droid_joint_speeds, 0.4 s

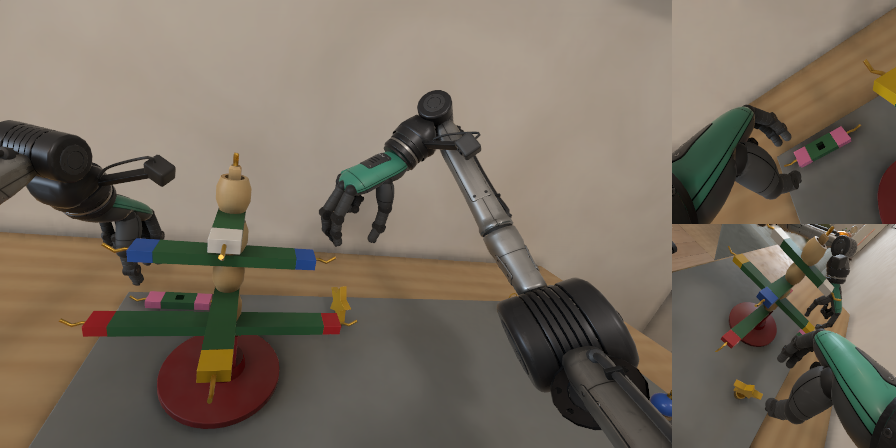R joints 99 43 -31 60 92 -115 -61, 605 -333 192, 0 0 -100, 13 99 0, 51, tips 15 14 125, 24 80 126, 6 80 126, -10 40 66, -22 39 59. L joints 97 2 -47 52 49 -75 19, 737 -45 94, -7 -16 -98, -93 36 1, 42, tips 15 -18 124, 24 -75 125, 6 -76 125, -10 -40 66, -22 -39 60. Torso joints 92. Base. Head -31 5. Camera 242 -48 389, 77 -52 -37, -49 -85 18

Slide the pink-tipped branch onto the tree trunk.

[0.01, 0.00, 0.00, 0.00, 0.00, 0.00, 0.00, 0.47, 0.000, 0.000, 0.000, 0.000, 0.000, 0.000, 0.000, 0.000, 0.000, 0.000, 0.000, 0.000, 0.000, 0.000, 0.000, 0.08, -0.11, -0.15, -0.29, 0.10, 0.20, -0.02, 0.56, 0.000, 0.000, 0.000, 0.000, 0.000, 0.000, 0.000, 0.000, 0.000, 0.000, 0.000, 0.000, 0.000, 0.000, 0.000, -0.001, 0.000, 0.000, 0.000, 0.00, 0.00]
